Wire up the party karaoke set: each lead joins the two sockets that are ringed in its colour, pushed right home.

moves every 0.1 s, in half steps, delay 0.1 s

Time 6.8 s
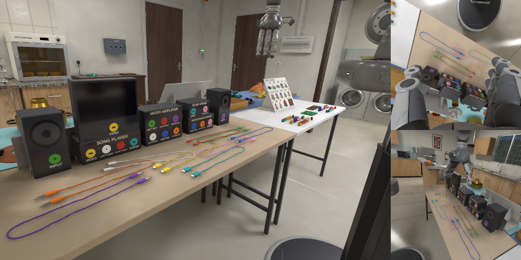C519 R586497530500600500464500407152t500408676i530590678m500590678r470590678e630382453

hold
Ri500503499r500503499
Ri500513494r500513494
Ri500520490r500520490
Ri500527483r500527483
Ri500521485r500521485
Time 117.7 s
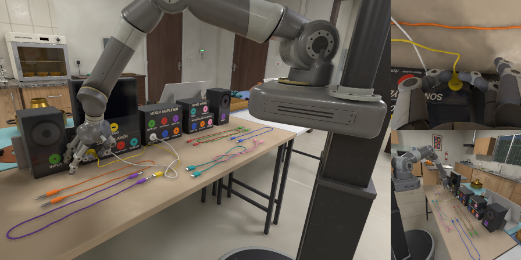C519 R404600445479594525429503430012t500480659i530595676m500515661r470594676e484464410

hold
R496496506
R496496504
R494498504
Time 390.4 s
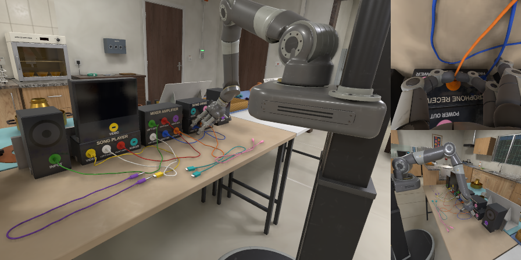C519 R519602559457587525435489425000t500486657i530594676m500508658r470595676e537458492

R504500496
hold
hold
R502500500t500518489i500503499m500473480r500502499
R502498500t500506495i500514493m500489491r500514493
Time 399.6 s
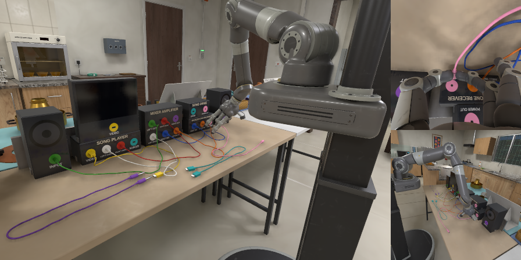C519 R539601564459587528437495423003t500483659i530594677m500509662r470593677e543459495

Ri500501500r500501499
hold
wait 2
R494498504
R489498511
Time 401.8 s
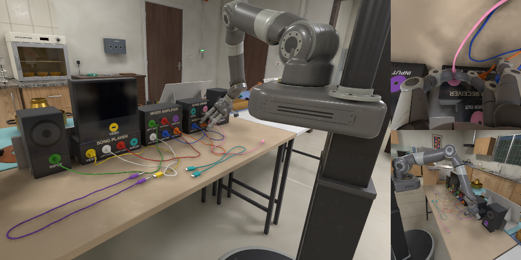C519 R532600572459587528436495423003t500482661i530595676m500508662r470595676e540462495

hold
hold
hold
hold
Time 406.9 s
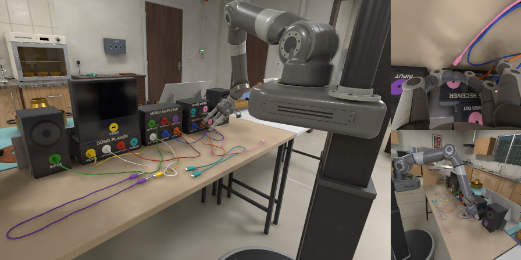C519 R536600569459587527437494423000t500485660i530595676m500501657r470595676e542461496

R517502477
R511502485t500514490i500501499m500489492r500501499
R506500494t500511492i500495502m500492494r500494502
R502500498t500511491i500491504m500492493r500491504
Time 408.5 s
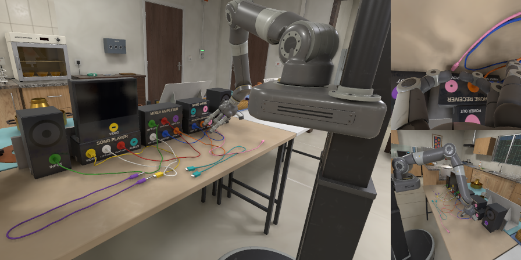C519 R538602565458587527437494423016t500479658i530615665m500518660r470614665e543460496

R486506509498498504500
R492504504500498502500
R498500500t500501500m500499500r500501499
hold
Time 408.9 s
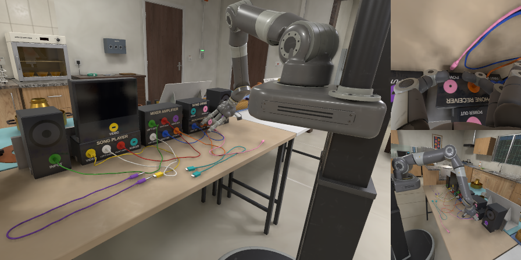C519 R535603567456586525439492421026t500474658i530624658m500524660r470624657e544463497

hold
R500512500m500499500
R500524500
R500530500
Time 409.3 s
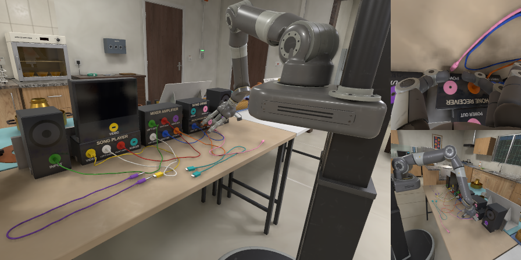C519 R535604567456586525439492421024t500475657i530624658m500523660r470624657e544463497

R500530500
R500524500
R500516500
hold
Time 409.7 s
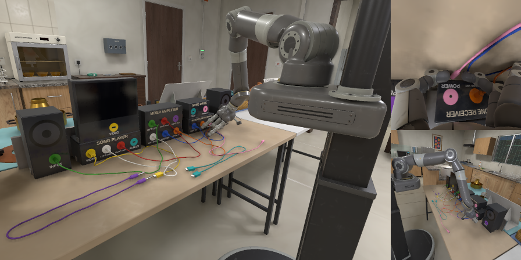C519 R535610567455586525439491421023t500476657i530624658m500522660r470626656e544468499

Rt500503501m500496500
Rm500495500
Rt500503501
Rt500503501m500495500
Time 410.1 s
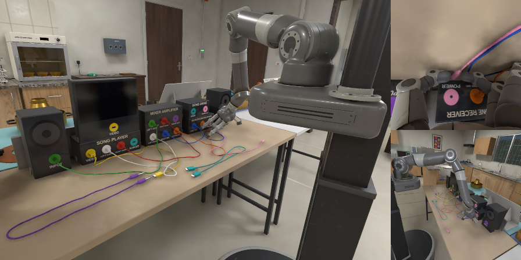C519 R535610568455586525439491421017t500478657i530624658m500519660r470626655e545468499

Rm500495500
Rt500503501m500501500
Rt500503501m500502500
Rt500503501
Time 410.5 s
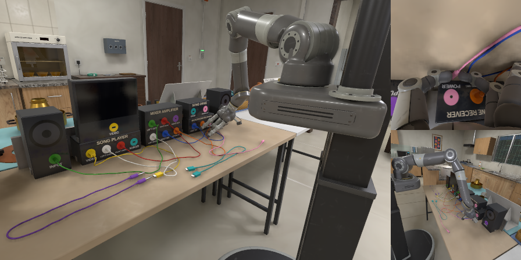C519 R535610568456586525439491421012t500481657i530624658m500516660r470626655e545468499

Rt500503501
Rt500503501
Rt500503501
Rt500501500m500495498r500497502
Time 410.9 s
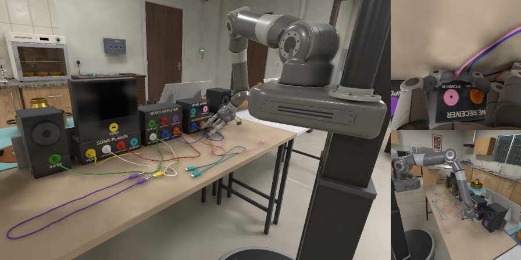C519 R535610567456586525439491421010t500485657i530624658m500518660r470626655e545468499

Ri500498501r500495504
Ri500498502m500495498r500494505
Rt500501500i500498502m500496499r500496504
hold
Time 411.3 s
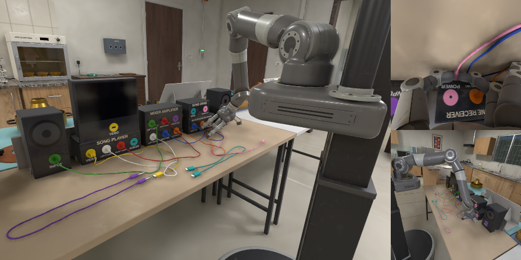C519 R535610567455586524439491421006t500485657i530623659m500514659r470624657e545469499

Ri500498502m500496499r500495505
Rt500503499i500497502m500495498r500493506
Ri500497503m500494498r500495505
R500498500m500494497r500496503
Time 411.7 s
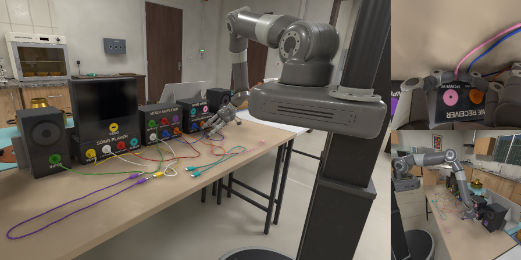C519 R535610567455586524440491421005t500485657i530623659m500514659r470623659e545469499

R500490500t500504499i500494505m500493497
R500476500t500505497i500496503m500492496
R500464500t500506497i500496503m500491496r500502499
R500456500t500507497i500495504m500490495r500502499
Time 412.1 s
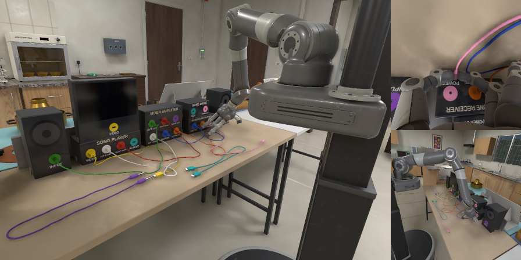C519 R535606567456586525439491421005t500485657i530618663m500513659r470614666e544466498

R500454500i500492505r500500499
R498460500t500508496i500493505m500488494r500497502
R498474498t500508495i500493504m500487493r500497502
Rt500509495i500492505
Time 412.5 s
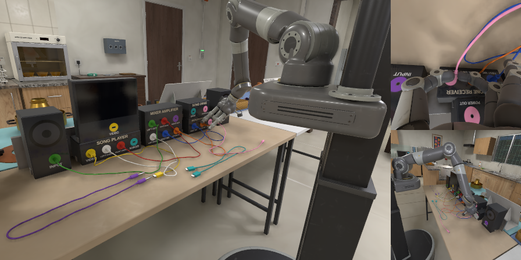C519 R535597567456586525439492421005t500485658i530610668m500513660r470611668e544459495

Ri500493504m500486492r500501499
Rt500510494i500493504m500485491r500501499
R500498500i500494503m500484491
Rt500511494i500494503r500502498
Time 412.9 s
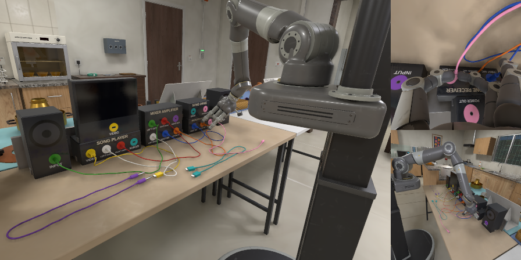C519 R535597567456586525439492421004t500486658i530603673m500513660r470606671e544458495

hold
Ri500496502r500504498
R504502500
R510506495500502498500
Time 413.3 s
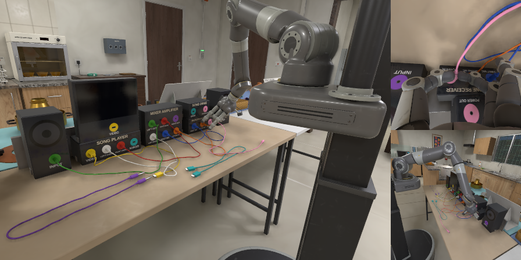C519 R535596567456586525439492421004t500486658i530596676m500513660r470605672e544457495

R516512491502506498500
R519516489502508498500i500499500m500483490r500499501
R521516489502508498500
R517514489502506498500
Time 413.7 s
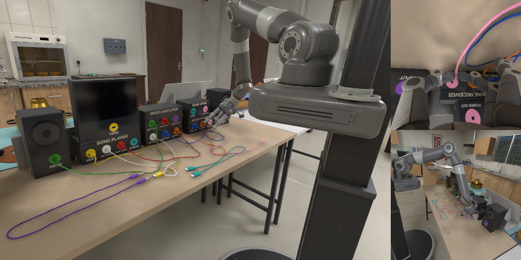C519 R538599565458587528436493424004t500486658i530595676m500513660r470608671e544458495

R512510493r500500499
R504504498500500498500
Rr500499500
Rr500494503
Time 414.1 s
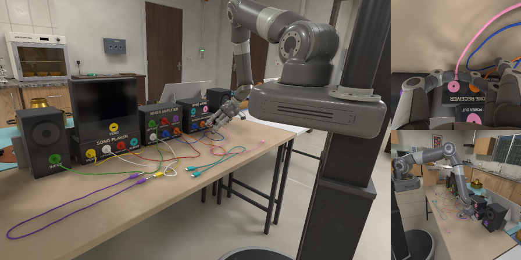C519 R541601564460587529434495425004t500486658i530594676m500513660r470606671e544458496

Rr500492504
hold
Rr500494503
hold
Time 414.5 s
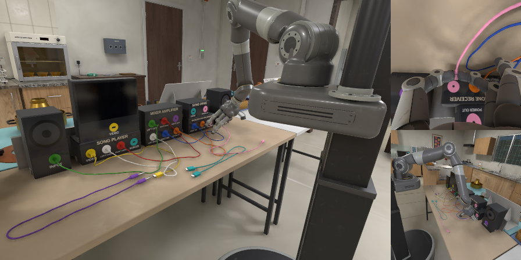C519 R541601564460587529434495425004t500486658i530594676m500513660r470599674e544458495

hold
R496498504
R491496511
R483496517
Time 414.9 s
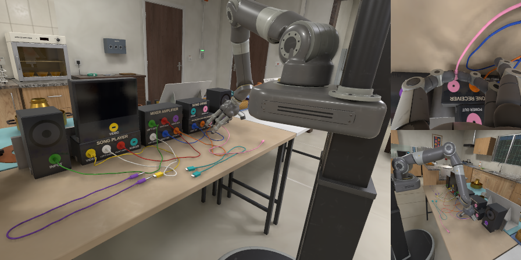C519 R540601565460587529434495425004t500486658i530594676m500513660r470595676e544458495

R479496519
R479496521
R479494521502502502500
R485496515
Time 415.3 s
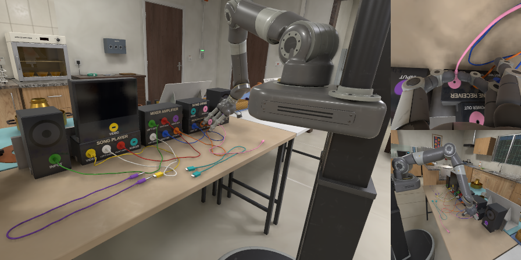C519 R536600569460587529434495425004t500486658i530594676m500513660r470595676e542460495

R491498511
R494500506
R494500504
hold
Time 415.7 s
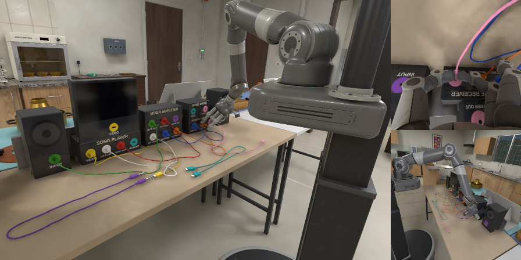C519 R534600571460587530434495425004t500486658i530595676m500513660r470595676e542460495

R496498502t500512493m500481489r500499500
R498498504t500514491m500478486
R498500504t500516489m500475483
R496500504t500519487m500472480
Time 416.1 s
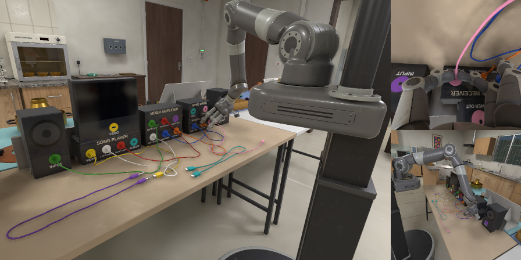C519 R533600572460586530434495425004t500486659i530595676m500513660r470594676e542461495

R496500504t500521485m500469477
R496500504t500523483m500467474
R494500504
Rm500466475
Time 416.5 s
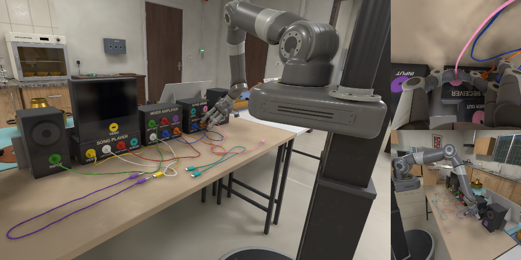C519 R533600572460587530434495425004t500486659i530595676m500513660r470595676e542461495

hold
hold
R494500500500500500500
R496498498500498500500
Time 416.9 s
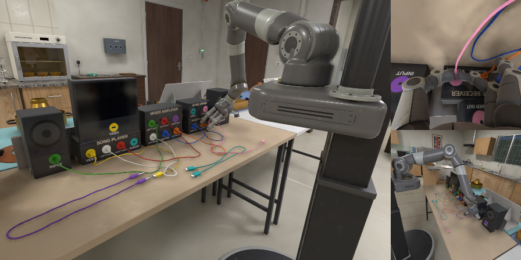C519 R533600572460586530434495425004t500486659i530595676m500513660r470595676e542461495

R494500498500496500500
R494500498500494500500
R492500498
R490500499500496500500t500524482m500466473
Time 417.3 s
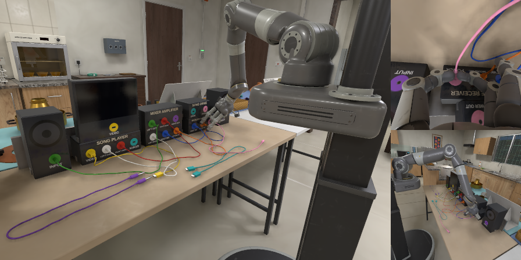C519 R533599572459587529436495423003t500486659i530595676m500512661r470595676e542461496

hold
R490500501
R488500501498496502500
hold
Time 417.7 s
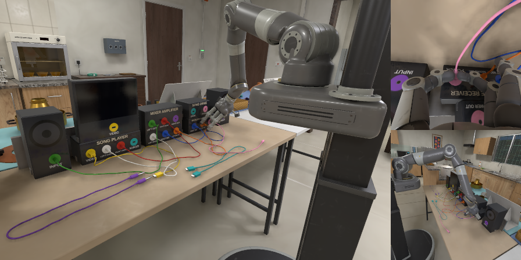C519 R533599572459587528437495423003t500486659i530595676m500512661r470595676e542461496

R486500501
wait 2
R492500500
R498498500500500500500t500517487i500507497m500474481r500508496
R500498500t500504495i500517491m500491493r500520489
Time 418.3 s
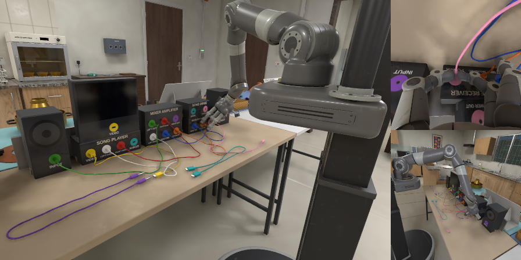C519 R533599572458587528437495422003t500486659i530595676m500512661r470595676e542461496

R500500498t500494499i500522487m500505499r500522487
R502504494498500502500t500493499m500507499r500519487
R504510492496502504500t500493499i500514489m500509500r500513490
R506514492496502504500t500496500m500504501
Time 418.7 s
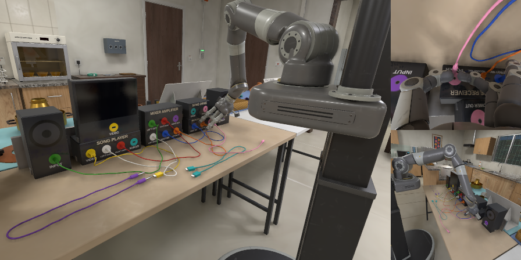C519 R533599572458587527437494423010t500482658i530616664m500515659r470617663e542461496

R504514496496502504500t500499500
R502508498
hold
hold
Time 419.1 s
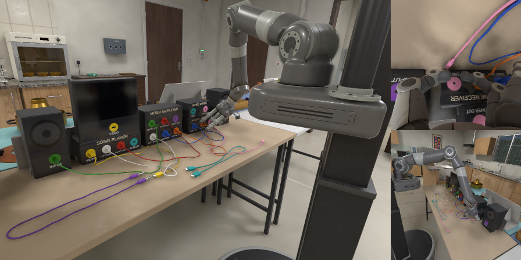C519 R534602571456586526436490424018t500478658i530624657m500519660r470625657e544463497

R500500500t500505500m500496500
Rt500506500m500495500
Rm500495500
Rt500504500m500495500
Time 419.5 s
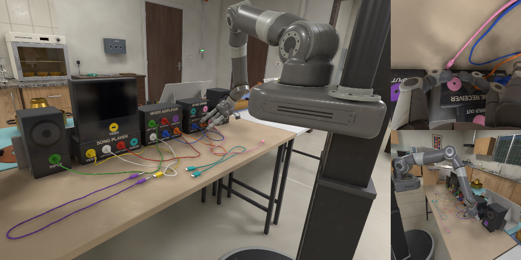C519 R534602571456586526436490424010t500483658i530624657m500516660r470625657e544463497

Rt500503500m500495500
Rt500503500m500495500
Rt500504500m500495500
Rt500504500m500496500
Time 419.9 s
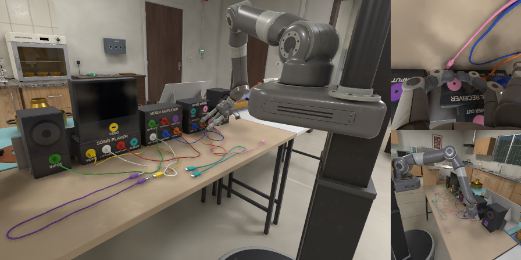C519 R534602571456586526436490424000t500486658i530624657m500510660r470625657e544463497

Rt500504500
R498500498t500505497i500498502m500491495r500498501
R496498496t500502498i500493506m500495497r500491508
R496498496i500493506r500493506
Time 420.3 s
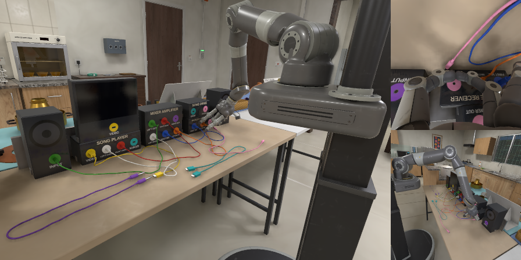C519 R533602571456586526436490424000t500489658i530623658m500508660r470623659e544463497

R496500498i500492506m500496498r500492506
R496500498t500501499i500494505m500497498r500497502
R496500500i500495504
hold
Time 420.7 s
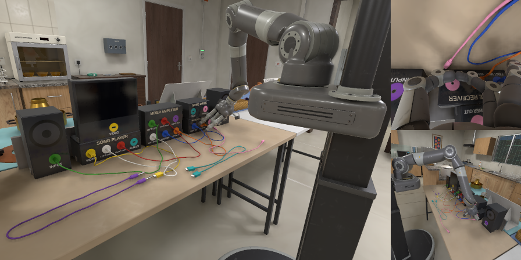C519 R532602570456586526436490424000t500488658i530615665m500507660r470611668e544463497

R498500500i500501499
Ri500501499
Rt500501499
R502500500i500499500
R504502502500502500500t500497499i500502498m500502499
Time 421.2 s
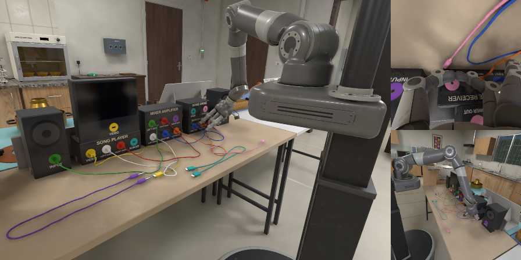C519 R532602570456586526436490424000t500488658i530614666m500507660r470611668e544463497

R508506504500504500500t500491500i500508494m500511500r500513490
R510508503502506498500t500487500i500511491m500516500r500511491
R512510503502506498500r500510492
Rr500508493
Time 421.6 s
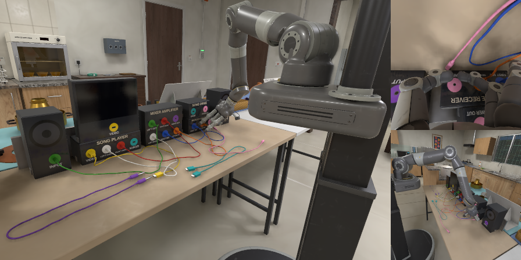C519 R534603571457586527434491426012t500481658i530620661m500516660r470618663e544464497

Rr500505496
R500500500r500503497
Rt500500501
R500502500m500499500
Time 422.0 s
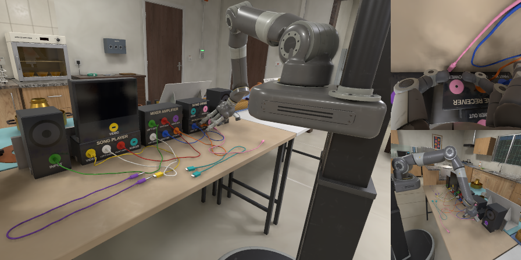C519 R535604571458586528433491426026t500474657i530624657m500524660r470624658e544464498

R500510500
R500518500
R500524500
R500524500
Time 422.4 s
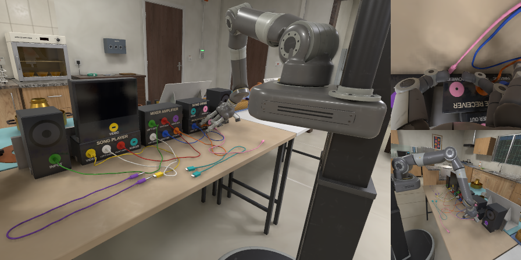C519 R535606571458586528433491426025t500475658i530624657m500523660r470625657e544466498

R500518498
R500512498i500501500
R500510498
Rt500503500m500496500
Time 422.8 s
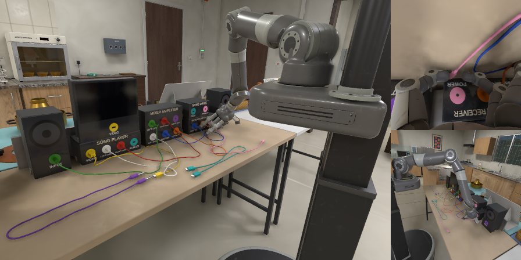C519 R535609572458586528433491426024t500475657i530625656m500523660r470625657e544469499

Rt500504501m500495500
Rm500495500
Rt500503501m500495500
Rt500503501m500495500
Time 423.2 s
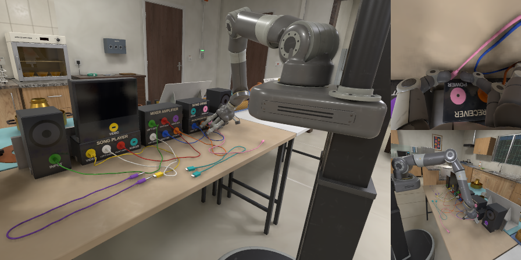C519 R535610572458586528433491426017t500479657i530626655m500518660r470625657e545469499

Rm500495500
Rt500503501m500495500
Rt500503501m500495500
Rt500502499i500498502m500495497r500499501
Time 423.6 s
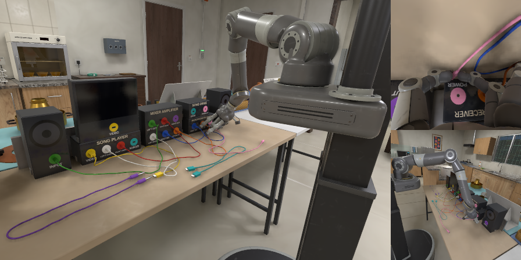C519 R535610572458586528433491427008t500481657i530626656m500513660r470625657e545469499

Rt500502499i500497503m500495497r500497503
Rt500502499i500496504m500495498r500495504
Rt500503499i500495504m500495498
Ri500495504m500494497r500497502
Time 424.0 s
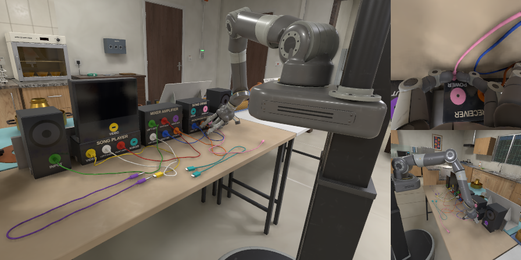C519 R535610572458586528433491426005t500482657i530626656m500511659r470622659e545469499

Rt500504499i500495505m500493497r500497503
Rt500505498i500493506m500492496r500496503
R498506498
R498498498t500506498i500493506m500491495r500499501
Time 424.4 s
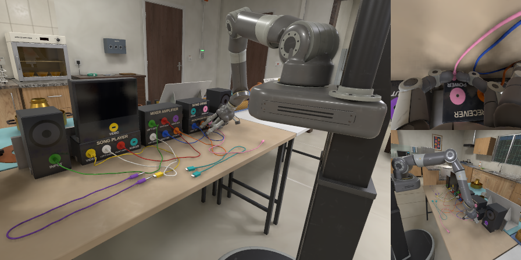C519 R535610571458586528433491426005t500482657i530625657m500510660r470618663e545469499

R500488500i500493506m500490495r500498501
R500476502t500507497i500492506m500489494r500497502
R500466500t500508496m500488494r500499501
R500456500i500494504m500487493r500498502
